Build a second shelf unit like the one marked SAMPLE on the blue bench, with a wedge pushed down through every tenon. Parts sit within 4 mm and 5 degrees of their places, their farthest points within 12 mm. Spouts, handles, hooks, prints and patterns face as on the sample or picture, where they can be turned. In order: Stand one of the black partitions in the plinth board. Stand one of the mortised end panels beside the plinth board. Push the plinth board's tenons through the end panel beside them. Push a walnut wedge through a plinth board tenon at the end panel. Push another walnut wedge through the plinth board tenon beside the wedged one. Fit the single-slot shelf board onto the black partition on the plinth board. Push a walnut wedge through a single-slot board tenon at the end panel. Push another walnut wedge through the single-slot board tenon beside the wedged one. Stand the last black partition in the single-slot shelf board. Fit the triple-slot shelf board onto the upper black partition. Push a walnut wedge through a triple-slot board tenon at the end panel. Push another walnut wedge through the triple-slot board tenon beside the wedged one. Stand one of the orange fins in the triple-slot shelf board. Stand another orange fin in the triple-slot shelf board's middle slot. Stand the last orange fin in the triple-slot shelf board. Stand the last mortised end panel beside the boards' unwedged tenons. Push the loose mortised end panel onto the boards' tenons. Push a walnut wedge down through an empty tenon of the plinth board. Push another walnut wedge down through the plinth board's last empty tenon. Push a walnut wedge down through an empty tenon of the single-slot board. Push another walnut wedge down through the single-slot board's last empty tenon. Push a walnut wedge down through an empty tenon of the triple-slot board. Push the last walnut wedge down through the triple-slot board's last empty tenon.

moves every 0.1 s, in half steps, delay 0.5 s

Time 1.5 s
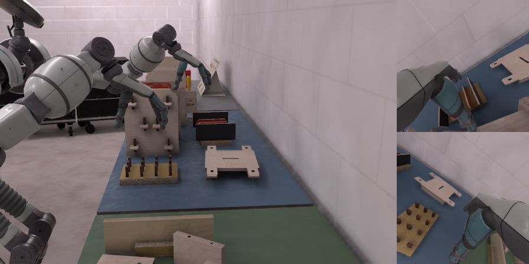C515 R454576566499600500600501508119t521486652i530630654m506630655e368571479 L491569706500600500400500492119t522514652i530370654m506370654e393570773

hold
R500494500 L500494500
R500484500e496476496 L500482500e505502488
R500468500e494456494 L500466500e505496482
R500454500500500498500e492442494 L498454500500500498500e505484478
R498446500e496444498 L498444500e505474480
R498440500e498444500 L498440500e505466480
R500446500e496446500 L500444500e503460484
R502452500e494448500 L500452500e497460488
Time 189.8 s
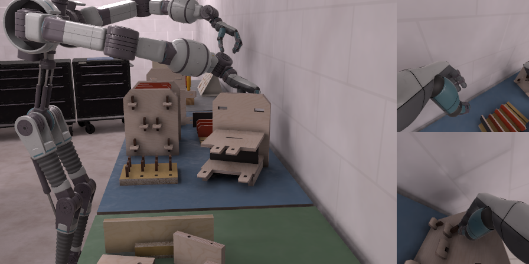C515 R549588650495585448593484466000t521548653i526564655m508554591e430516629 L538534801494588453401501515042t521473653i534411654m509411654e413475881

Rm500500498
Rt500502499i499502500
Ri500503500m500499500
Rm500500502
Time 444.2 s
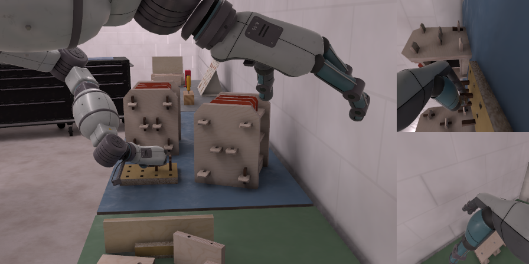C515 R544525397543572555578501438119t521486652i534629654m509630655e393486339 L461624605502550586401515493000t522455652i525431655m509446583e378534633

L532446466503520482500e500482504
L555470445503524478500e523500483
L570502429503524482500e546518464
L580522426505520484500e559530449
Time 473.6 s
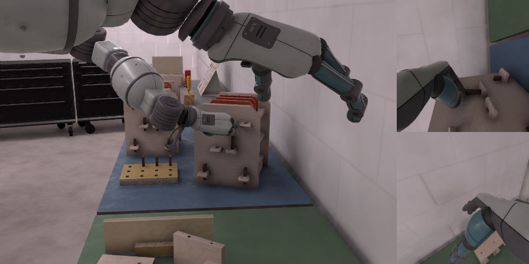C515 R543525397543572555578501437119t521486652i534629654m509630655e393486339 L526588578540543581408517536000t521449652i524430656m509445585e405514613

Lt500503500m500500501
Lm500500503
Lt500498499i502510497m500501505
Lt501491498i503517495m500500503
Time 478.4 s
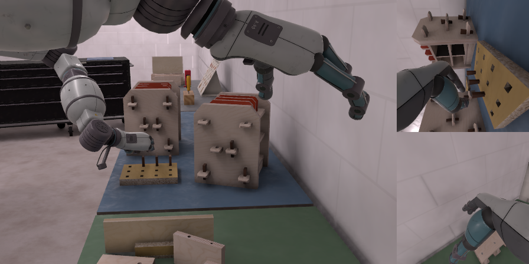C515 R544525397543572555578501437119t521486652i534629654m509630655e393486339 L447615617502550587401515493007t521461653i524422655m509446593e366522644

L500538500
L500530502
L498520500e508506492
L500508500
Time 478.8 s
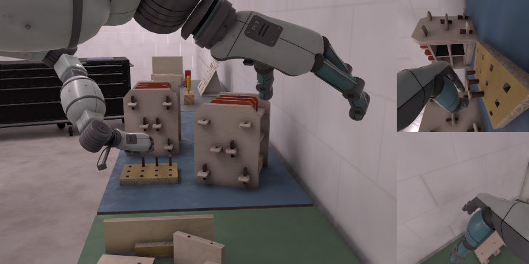C515 R544525397543572555578501438119t521486652i534629654m509630655e393486339 L447616617502550587401515493007t521461653i524422655m509446593e366523644

L500504500
hold
Li500502500
Lt500496500i500505500
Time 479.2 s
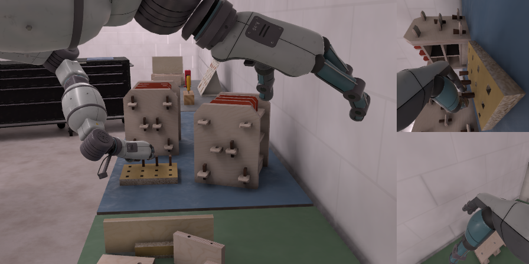C515 R544525397543572555578501437119t521486652i534629654m509630655e393486339 L447624617501550587401515493007t521461653i524422655m509446593e368527642

Li500505500
Li501506500
Lt500497500i501506500
Lt500497501i501507500
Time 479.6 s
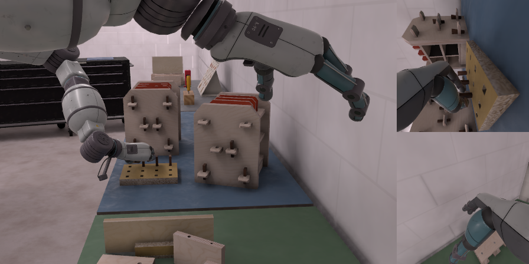C515 R544525397543572555578501438119t521486652i534629654m509630655e393486339 L447625617501550587401515493007t521461653i524422655m509446593e368527641

Lt500499500i501507499
Lt501497499i501506498m500500499
Lt501492497i501508496m500500496
Lt502487496i502510496
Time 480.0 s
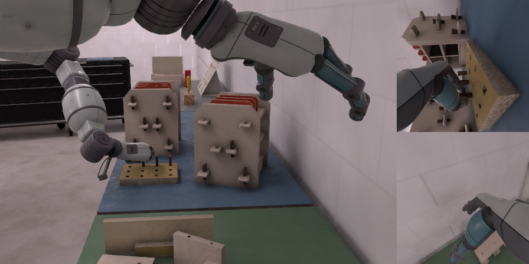C515 R544525397543572555578501438119t521486652i534629654m509630655e393486339 L447625617501550587401515493001t521458653i524427655m509446593e368527641

Lt501488496m500500496
Li502512496m500500496
Lm500500496
Lm500500496
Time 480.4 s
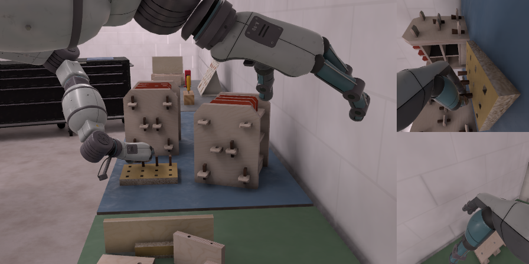C515 R544525397543572555578501438119t521486652i534629654m509630655e393486339 L447625617502550587401515493000t521458654i525432656m509446593e368527641

hold
Lm500500496
L500488500t502485496i502515495
L500466500t502484495i502516494m500500497
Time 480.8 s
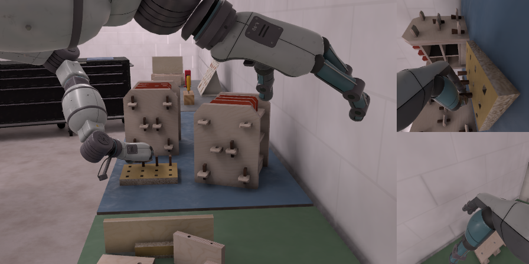C515 R544525397543572555578501438119t521486652i534629654m509630655e393486339 L447625617501550587401515493000t521456653i525431655m509446587e368527641

L500444500i503516494m500499497
L500434498e483466517
L511432487502504504500e495464512
L534430464503512510500e514466501
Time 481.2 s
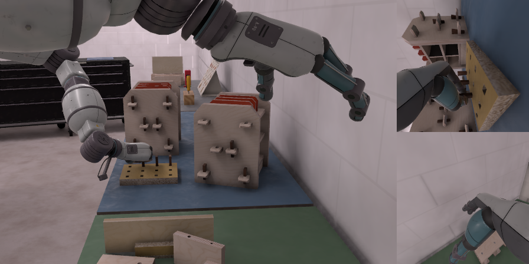C515 R544525397543572555578501438119t521486652i534629654m509630655e393486339 L447625617501550587401515493000t521456653i525432655m509446583e368527641

L555440443505516512500e537474486
L570452427503514512500e558482471
L576466420503512510500e572490458
L578472418504510508500e579496450
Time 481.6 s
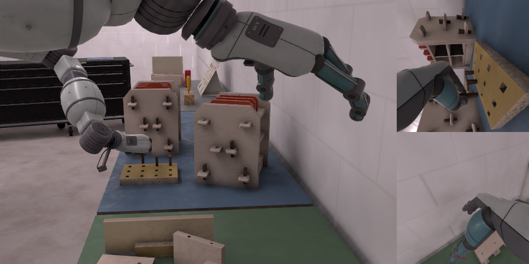C515 R544525397543572555578501438119t521486652i534629654m509630655e393486339 L447615617502550587401515493000t521456653i525432655m509445579e365523644

L578476416502508506500e579498446
L578478416502508504500e577498442
L578480416502508504500e573498440
L578482416502508504500e571498436
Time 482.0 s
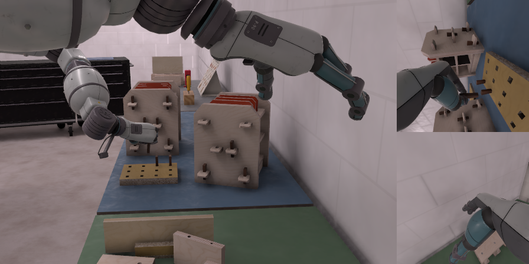C515 R544525397543572555578501438119t521486652i534629654m509630655e393486339 L456603607506548588400508503000t521456653i525432655m509445578e372517642

L580484418500508506500e567498433
L582484418502508504500e564498431
L584482422502508504500t503484495e560496431
L584484424502510506500e556496431
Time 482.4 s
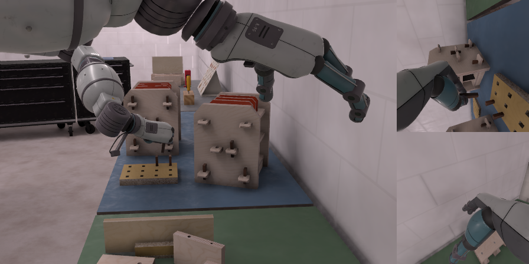C515 R544525397543572555578501437119t521486652i534629654m509630655e393486339 L472598590509547588400503509000t521456653i525432655m509445578e388517631

L591482441502512508500e547490438
L600478459501516510500e539484448
L588480502503516510500e517480479
L563486555503518510500e489476521
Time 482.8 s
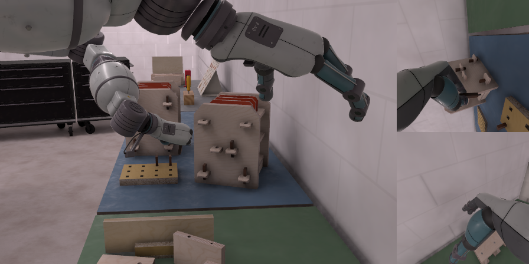C515 R544525397543572555578501437119t521486652i534629654m509630655e393486339 L489594573512546588401499514000t521456653i525432655m509445578e402516617

L533492592502516508500e467476552
L513498597502512506500
L502502576500508504500
L503506550
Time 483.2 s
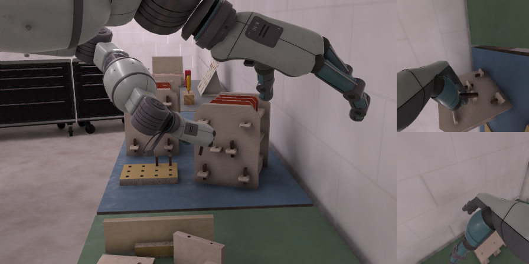C515 R544525397543572555578501437119t521486652i534629654m509630655e393486339 L507591560516545588403493521000t521456653i525432655m509445578e412514603

L507504526
hold
hold
hold
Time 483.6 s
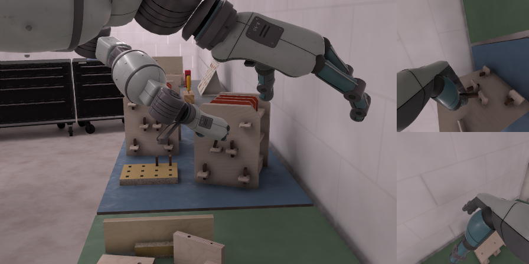C515 R544525398543572555578501438119t521486652i534629654m509630655e393486339 L517589575522544587406486531000t521456653i525432655m509445578e407510611

Lt504484495
hold
L500500500
L500500500502500500500t504483494i502517494
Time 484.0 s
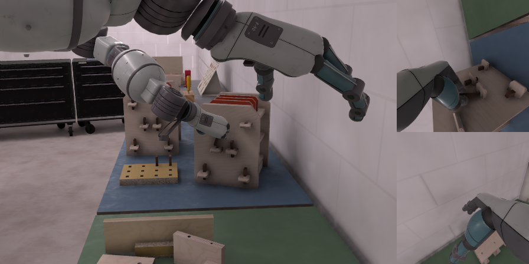C515 R544525397543572555578501437119t521486652i534629654m509630655e393486339 L518589580523544587406485532000t521456653i525432655m509445578e406511613

L502504500506496494500t504482494i503518493
L502510500510494491500i503518493
L502512500508496492500
L504508500
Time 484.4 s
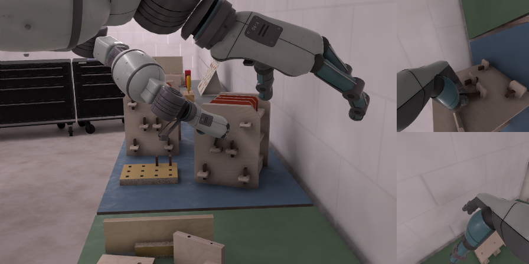C515 R544525397543572555578501438119t521486652i534629654m509630655e393486339 L518589580523544587406485532000t522456653i525432655m509445578e406510613

L502506500
L500508500
L504506500
L508502498e506496494
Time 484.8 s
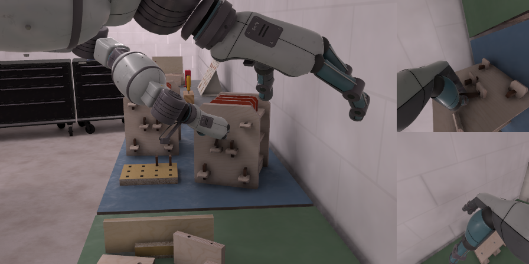C515 R544525397543572555578501437119t521486652i534629654m509630655e393486339 L518590581522540589405487529000t522455653i525432655m509445578e407512611

L506502498498500496500e504498496
L502502498496500492500
L494500500495500484500
L488500503493500476500
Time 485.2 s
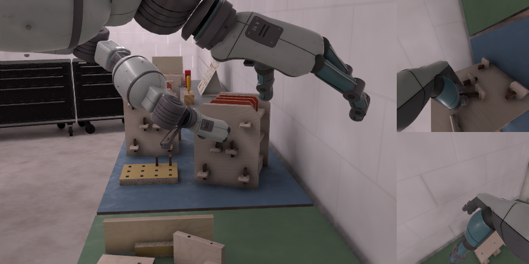C515 R544525397543572555578501438119t521486652i534629654m509630655e393486339 L518592580522539590405488529000t522456653i525432655m509445578e407513610

L486502505491500472500
L484504505493500474500
L486508505493502476500
L486512505495500478500e487516511
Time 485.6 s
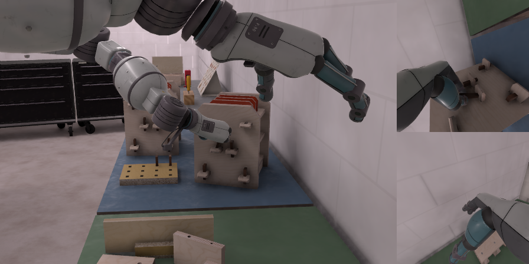C515 R544525397543572555578501438119t521486652i534629654m509630655e393486339 L519592580523539589405491528000t521456653i525432655m509445578e408513610

L490516505497500486500
L494520506498500494500
L500510506
L502496504
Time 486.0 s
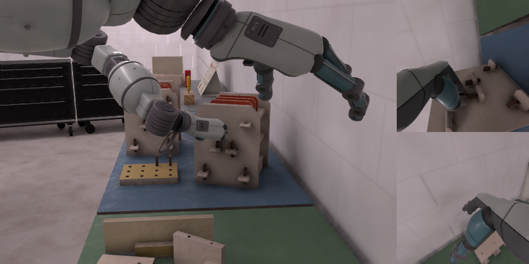C515 R544525397543572555578501438119t521486652i534629654m509630655e393486339 L517591581530539587405509528000t521455653i525432655m509445578e404517614

L500492502
hold
hold
hold
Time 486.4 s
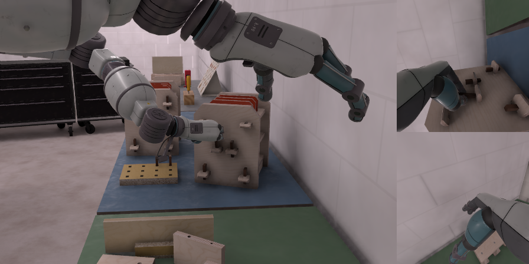C515 R544525397543572555578501437119t521486652i534629654m509630655e393486339 L515593581534538586406520528000t520455652i525431655m509445578e402520615

hold
L502500500500500502500t506479492i504522491
L502500500498502504500t506478492
L500498500496502506500i503523490
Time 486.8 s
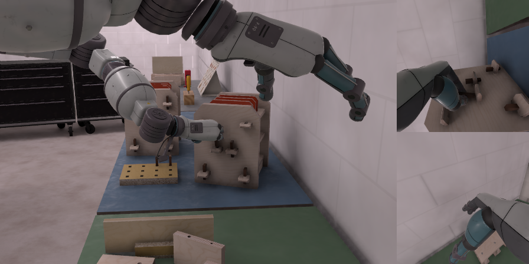C515 R544525397543572555578501438119t521486652i534629654m509630655e393486339 L515593582534538586406520528000t521455653i525432655m509445578e402519616

L500498500496502508500
L500498500496502508500i500524490
L500500498496504506500t506478492
L502500498496502508500
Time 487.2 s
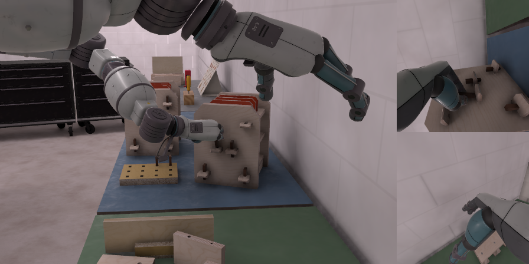C515 R544525397543572555578501438119t521486652i534629654m509630655e393486339 L515593582534538586406520528000t521455653i526432655m509445578e402519616

L504500500497502510500
L506498500499500512500
L506500500499500514500t508478492i498523489
L508500498499500516500
